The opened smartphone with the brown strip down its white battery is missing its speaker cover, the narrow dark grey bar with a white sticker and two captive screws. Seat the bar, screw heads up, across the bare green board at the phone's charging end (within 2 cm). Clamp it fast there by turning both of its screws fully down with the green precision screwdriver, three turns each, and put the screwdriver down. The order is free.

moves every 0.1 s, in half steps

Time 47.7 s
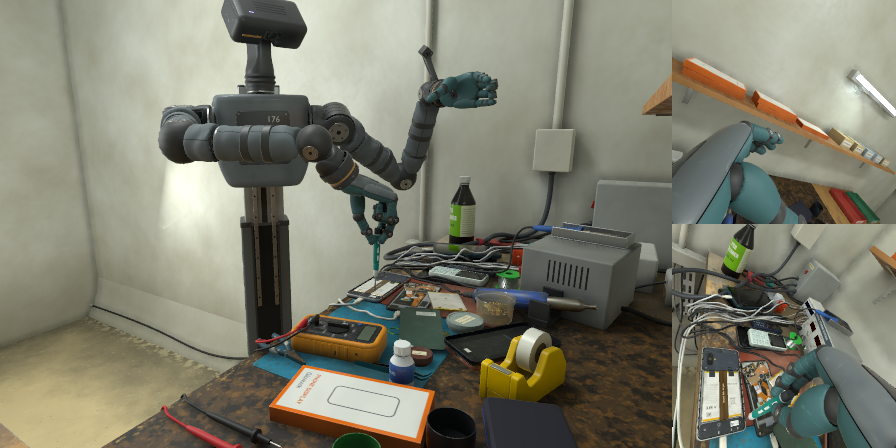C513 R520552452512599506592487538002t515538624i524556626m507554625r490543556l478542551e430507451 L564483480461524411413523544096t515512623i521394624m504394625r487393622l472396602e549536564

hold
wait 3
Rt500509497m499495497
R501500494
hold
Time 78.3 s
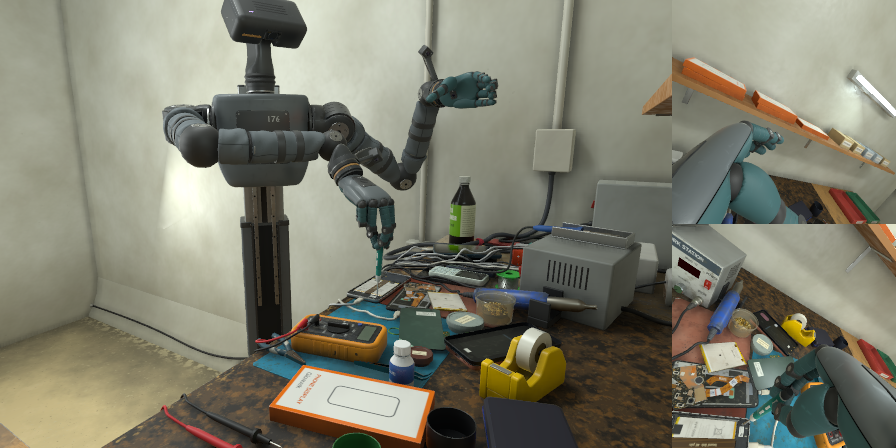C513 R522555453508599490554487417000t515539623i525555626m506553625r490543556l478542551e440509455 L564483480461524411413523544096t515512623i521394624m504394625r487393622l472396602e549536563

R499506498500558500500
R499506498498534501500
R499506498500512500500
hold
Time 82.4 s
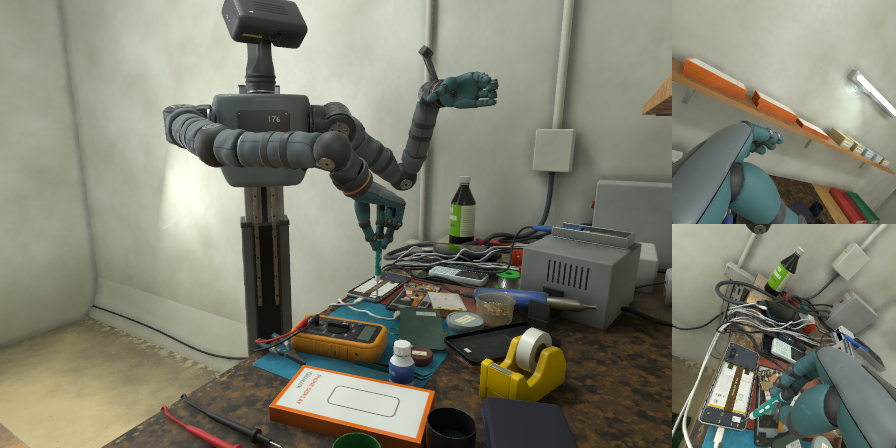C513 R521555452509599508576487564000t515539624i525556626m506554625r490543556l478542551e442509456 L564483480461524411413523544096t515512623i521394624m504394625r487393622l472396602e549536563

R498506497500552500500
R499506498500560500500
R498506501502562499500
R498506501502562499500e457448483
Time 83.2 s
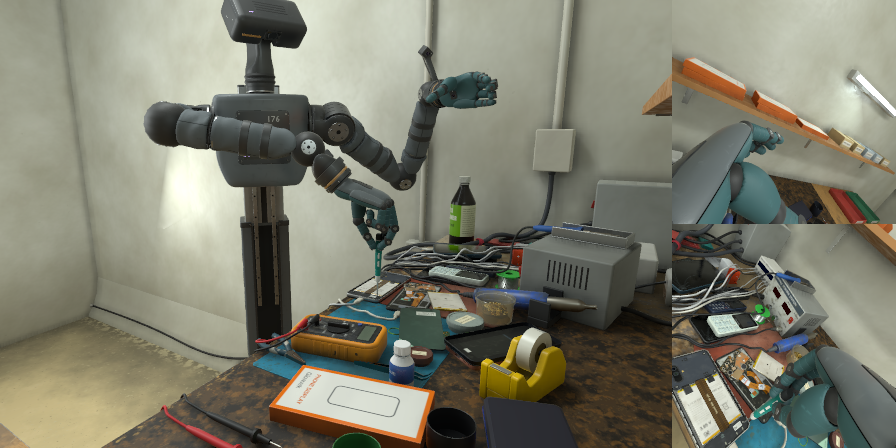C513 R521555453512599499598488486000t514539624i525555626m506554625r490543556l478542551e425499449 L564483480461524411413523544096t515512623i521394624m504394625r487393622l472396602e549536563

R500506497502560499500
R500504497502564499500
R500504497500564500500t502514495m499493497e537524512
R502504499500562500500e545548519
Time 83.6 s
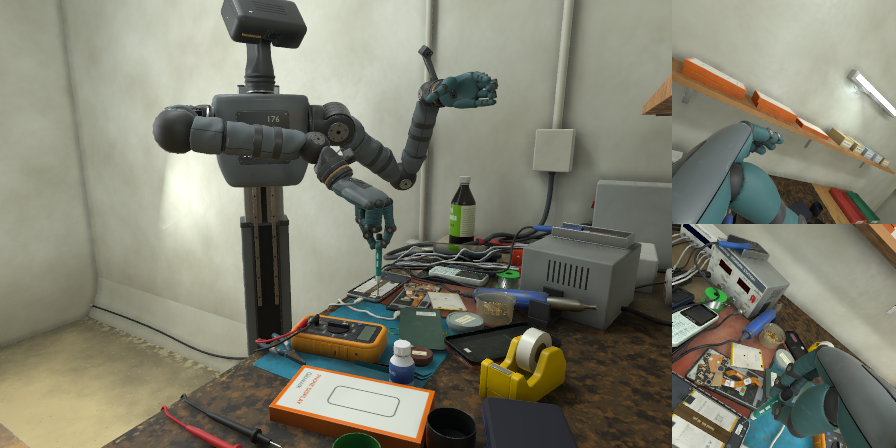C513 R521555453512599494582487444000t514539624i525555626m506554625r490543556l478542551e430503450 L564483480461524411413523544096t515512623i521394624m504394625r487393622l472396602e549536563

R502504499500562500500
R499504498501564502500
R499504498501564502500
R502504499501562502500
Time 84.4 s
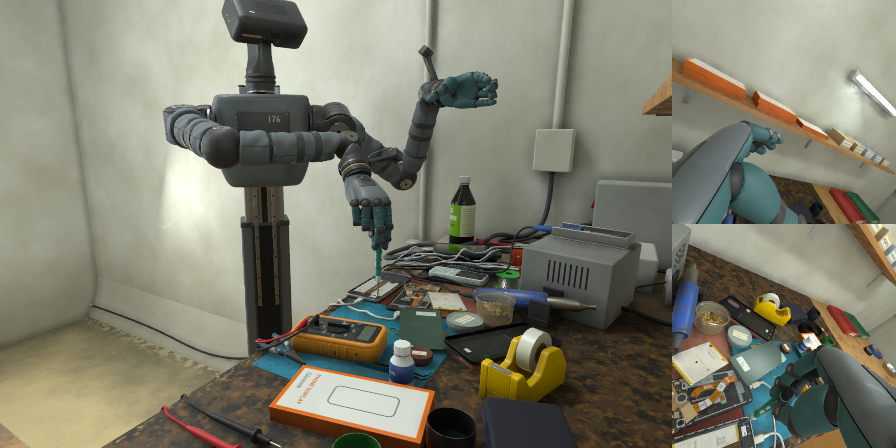C513 R521555453506599488529487405000t514539624i525555626m505553625r490543556l478542551e447510459 L564483480461524411413523544096t515512623i521394624m504394625r487393622l472396602e549536563

hold
R499498498
R499490498t501511497i498491497m500495498
R499490496500476500500t501509497i498492497m500496498
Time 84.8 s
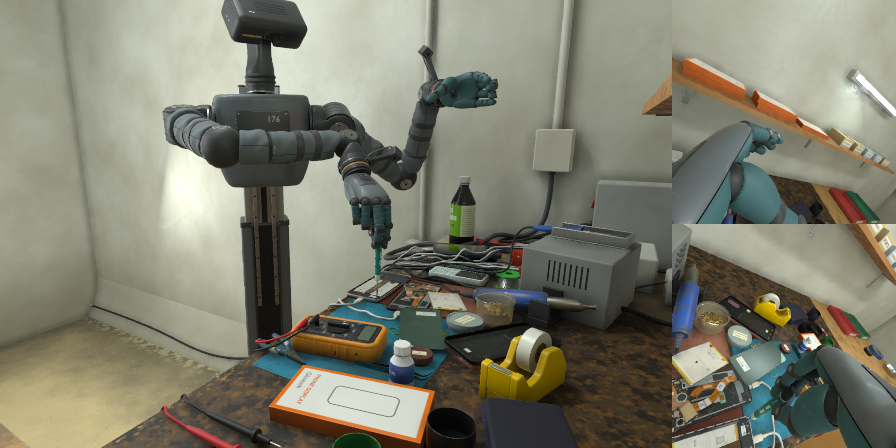C513 R521554453505599489529487405001t515539624i524556626m505553625r490543556l478542551e447510459 L564483480461524411413523544096t515512623i521394624m504394625r487393622l472396602e549536563

R500496493500438500500
R497500492500414500500t501510496
R495500494500408500500t501511496i498492497m500495498
R496502495500412500500t501513496i498491497e436488476
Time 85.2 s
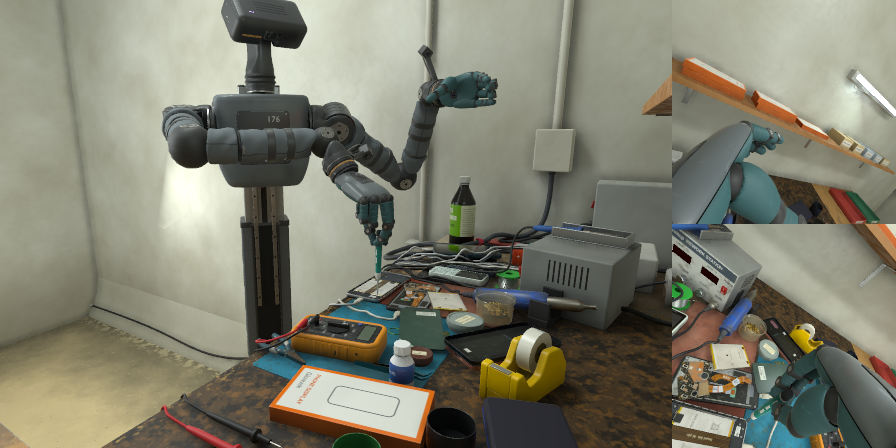C513 R521553452510599493575488435001t515539624i524556626m505553625r490543556l478542551e432509452 L563483480461524411413523544096t515512623i521394624m504394625r487393622l472396602e549536563

R498504497500418500500t501514495i498490496m500494497
R499502496500424500500e472474489
R501502494502432499500
R500500493502438499500i497491497
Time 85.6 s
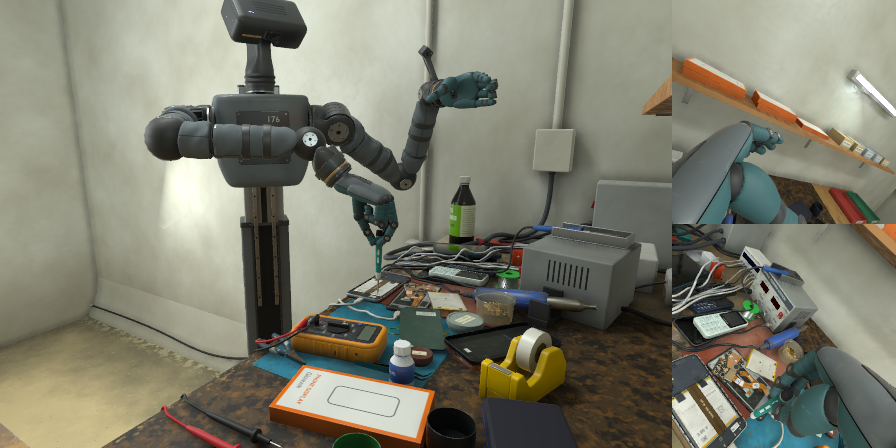C513 R521553452512599499598488486000t514539624i525555626m505553625r490543556l478542551e425505449 L564483480461524411413523544096t515512623i521394624m504394625r487393622l472396602e549536563

R498502494500438500500
R501502494500436500500
R502504496500434500500
R500504497500436500500e551502517
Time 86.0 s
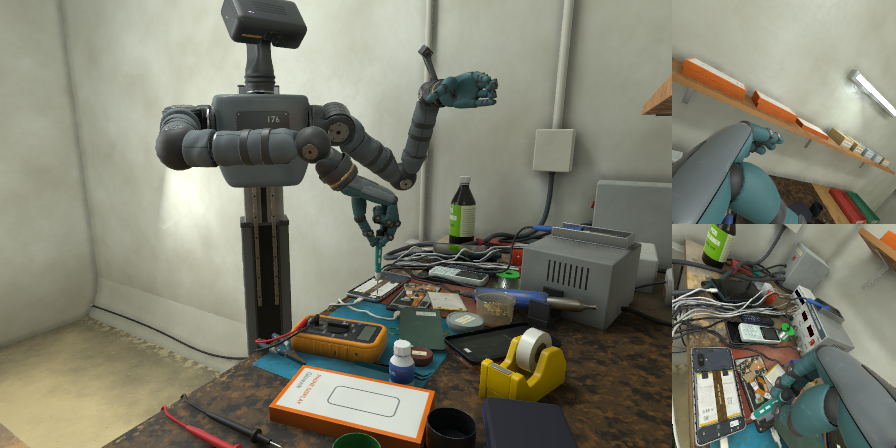C513 R521553452511599505594488532000t515539624i524556626m505553625r490543556l478542551e430510451 L564483480461524411413523544096t515512623i521394624m504394625r487393622l472396602e549536563

R499502496500444497500e549486515
R502502493499452498500
R502504493500456500500
R502504493500460500500t501509497i498492497m500496498
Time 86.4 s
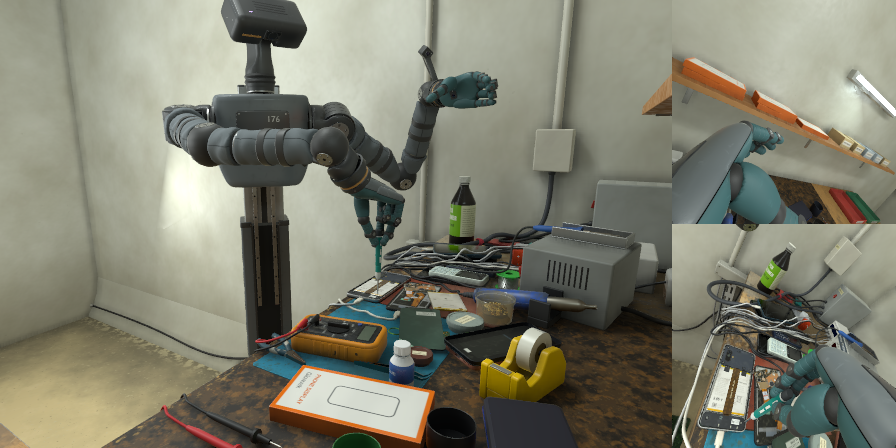C513 R521553452508599510575487565000t515539624i524556626m505553625r490543556l478542551e444508457 L564483480461524411413523544096t515512623i521394624m504394625r487393622l472396602e549536563

R501504492499476498500
hold
Ri498493497
hold
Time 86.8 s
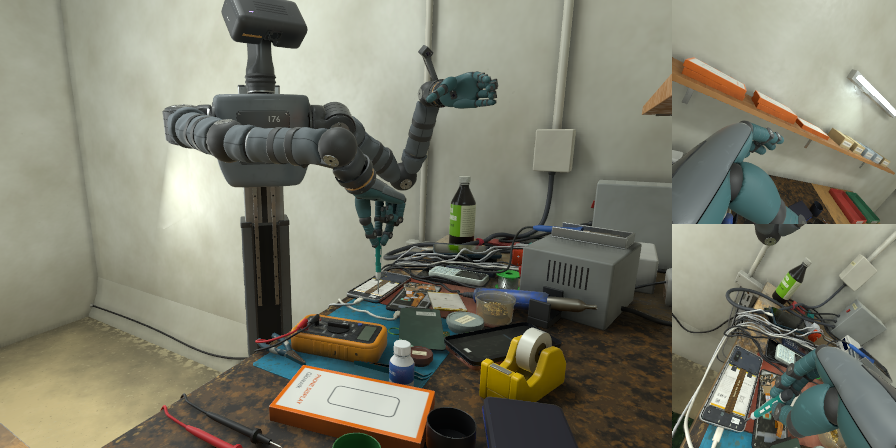C513 R521553452508599510567487573001t515539624i524555626m505553625r490543556l478542551e449507460 L564483480461524411413523544096t515512623i521394624m504394625r487393622l472396602e549536563

R502504493
R499508496
R498512497
R498514494
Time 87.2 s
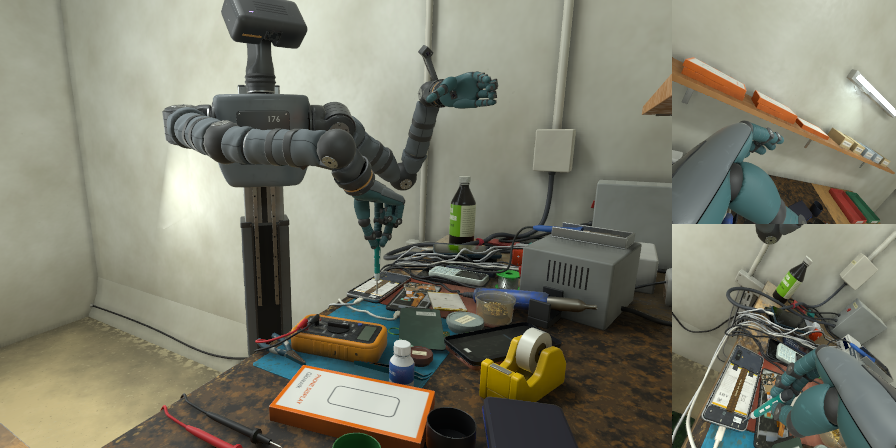C513 R520554452508599510568487573001t515539624i524556626m505553625r490543556l478542551e448508459 L564483480461524411413523544096t515512623i521394624m504394625r487393622l472396602e549536563

R501512494
R502508493
hold
Rt501511496i498492497
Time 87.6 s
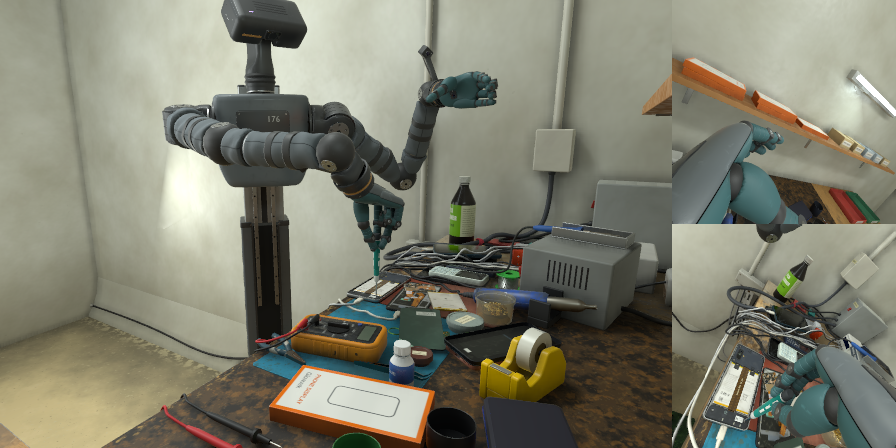C513 R520555452508599510568487573001t515539624i524556626m505553625r490543556l478542551e448508460 L564483480461524411413523544096t515512623i521394624m504394625r487393622l472396602e549536563

Rt501512496i498491497m500495498
R501506494501502502500t501514495m500494497
R501506494500518503500
R501506494498538501500e431510459
R498506494500550500500
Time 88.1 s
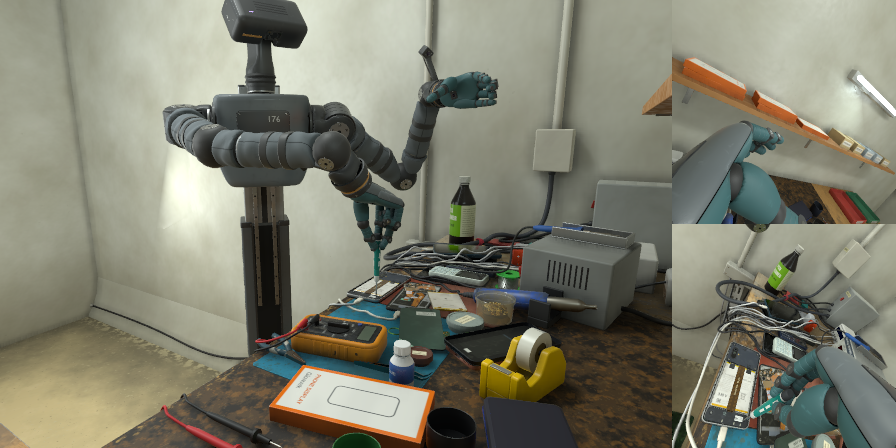C513 R520555452508599508577488563000t514539624i525555626m506553625r490543556l478542551e441510456 L564483480461524411413523544096t515512623i521394624m504394625r487393622l472396602e549536563

R498506497502556499500e423494465
R500506500502560499500
R500506500500562500500
R500506500502562499500
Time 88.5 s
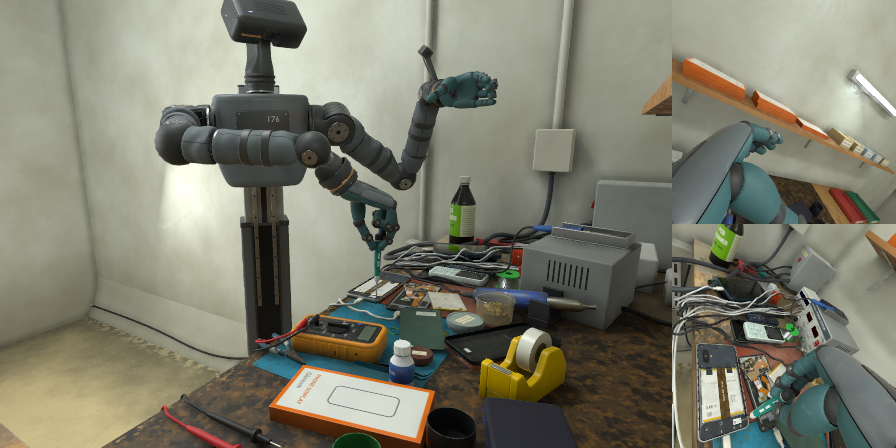C513 R520555452511599503596488524000t514539624i525555626m506553625r490543556l478542551e428506450 L564483480461524411413523544096t515512623i521394624m504394625r487393622l472396602e549536563

R498506501502558499500
R498508501502554499500e492464496 Le496506501
R498508501500554500500e497500500 Le496506501
R499508498500560500500e507516502
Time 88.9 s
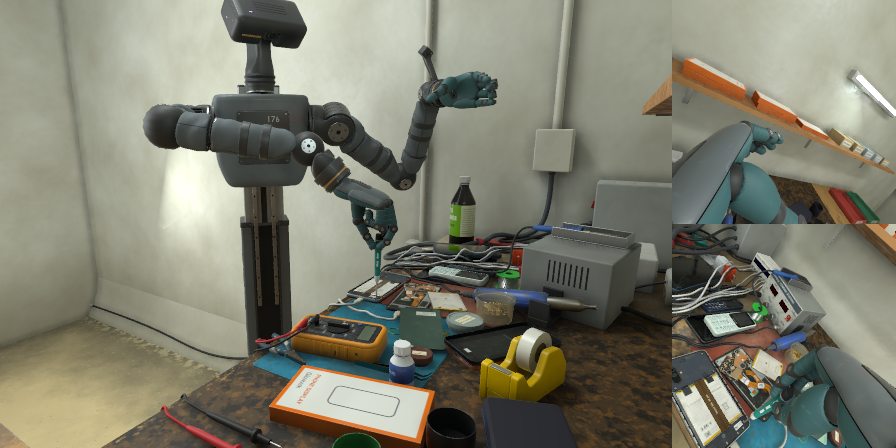C513 R520555453512599499598488483000t514539624i525555626m506553625r490543556l478542551e425501449 L564483480461524411413523544096t515512623i521394624m504394625r487393622l472396602e549536563

R502506496500564500500
R503506498502564499500
R502506499500564497500e541522514
R502506499499562498500e547548522
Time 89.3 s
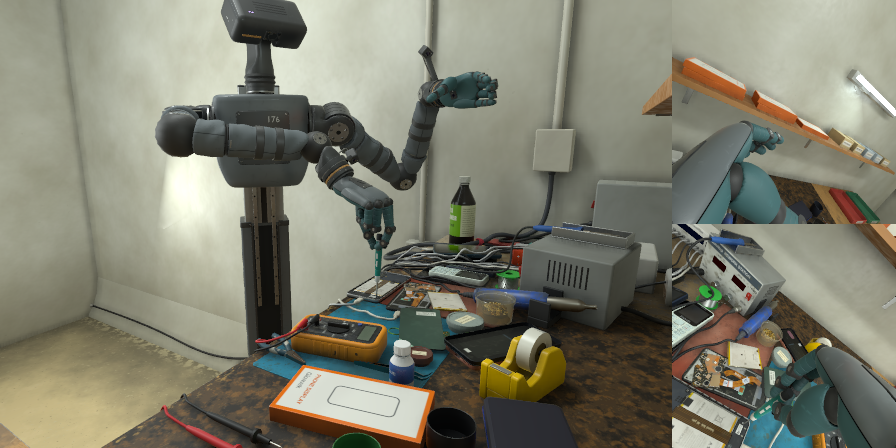C513 R521555453511599493579487441000t514539624i525555626m506553625r490543556l478542551e431505451 L564483480461524411413523544096t515512623i521394624m504394625r487393622l472396602e549536563

R502506499500562500500e555550529
R500506497501564502500
R500506497500564500500
R502506499500558500500
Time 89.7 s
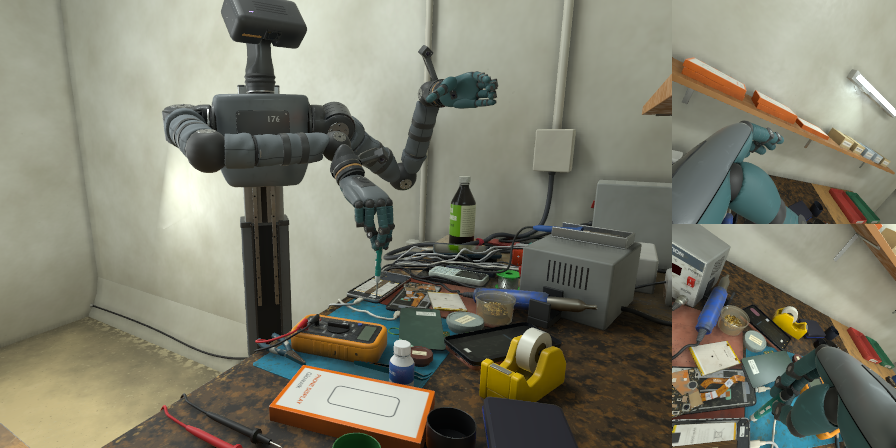C513 R521555453507599489544487411000t514539624i525556626m506553625r490543556l478542551e442512457 L564483480461524411413523544096t515512623i521394624m504394625r487393622l472396602e549536563

R500506500500538500500
R499506498
hold
hold
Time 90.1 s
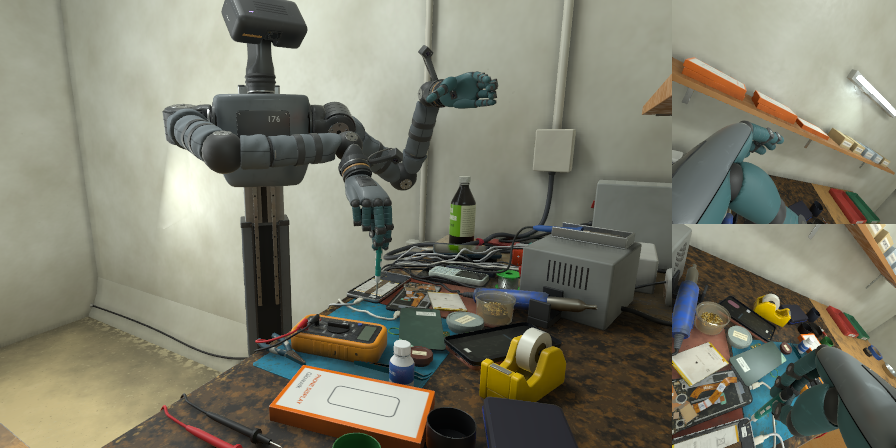C513 R521555453505599488529487405000t514539624i525556626m506553625r490543556l478542551e447512460 L564483480461524411413523544096t515512623i521394624m504394625r487393622l472396602e549536563

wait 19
Rt501513495i497490496
hold
hold
hold
hold
hold
hold
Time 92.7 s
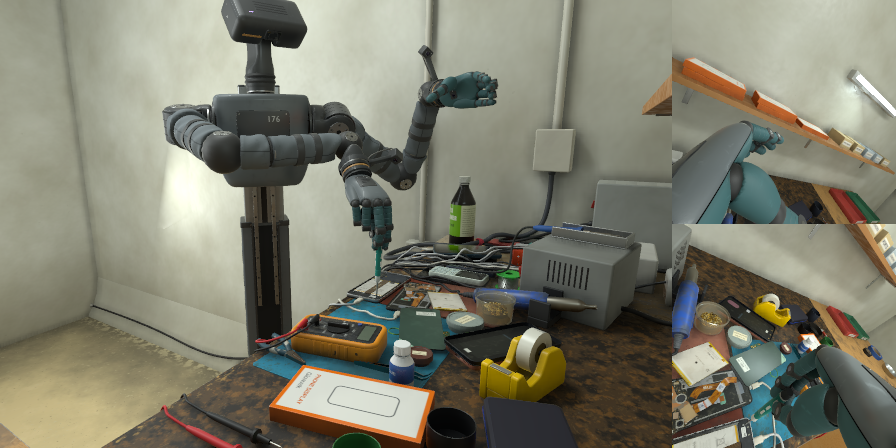C513 R521555453505599488529486405000t514539624i524556626m506553625r490543556l478542551e447512460 L564483480461524411413523544096t515512623i521394624m504394625r487393622l472396602e549536563

hold
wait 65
R499498498
R498490497500494500500t500512495
R498490497500462500500t500510496i498491496m500496498
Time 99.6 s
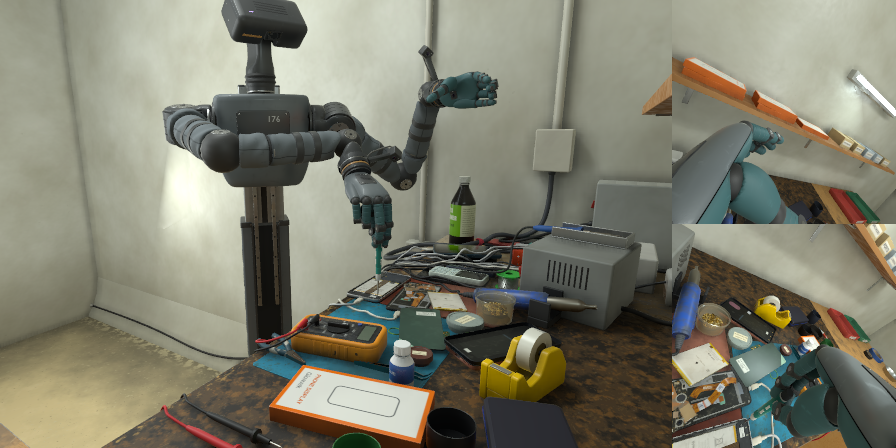C513 R521553453506599488534486407000t514539623i524555626m506553625r490543556l478542551e446512459 L564483480461524411413523544096t515512623i521394624m504394625r487393622l472396602e549536563

R496496495503426500500t499508497i498493497m500497499e434486460
R494502495503410500500t500509497
R494502495502408499500t502512496i498492497m500495497
R498502497502414499500t503513496m500494497
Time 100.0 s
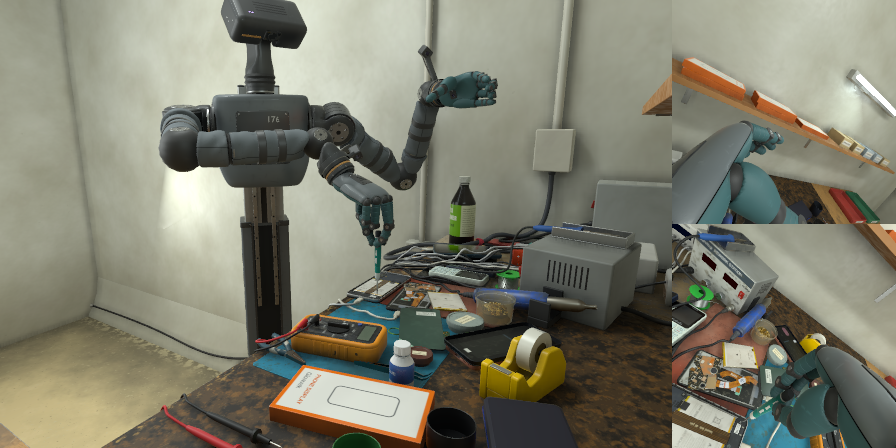C513 R520553453511599495584488447000t514539623i525555625m506553625r490543556l478542551e430510451 L563483480461524411413523544096t515512623i521394624m504394625r487393622l472396602e549536563

R498502497500418500500t503514495i498491497m500493497e458474484
R499502496500426500500t502514495m500494497
R498500494502434499500
R498502494502438499500
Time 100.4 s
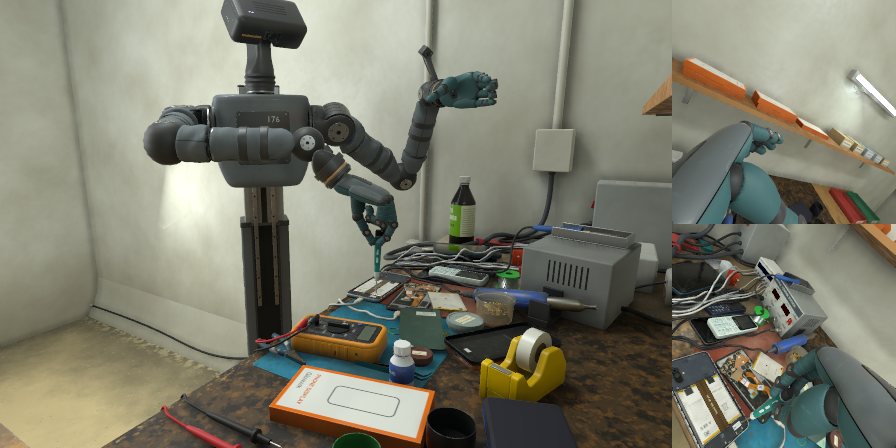C513 R520553453512599501599488497000t515539624i525555626m506553625r490543556l478542551e424507449 L564483480461524411413523544096t515512623i521394624m504394625r487393622l472396602e549536563

R498504491500436500500
R500502493500434500500
R501502494499434498500e544508514
R499504496499440498500e551490514
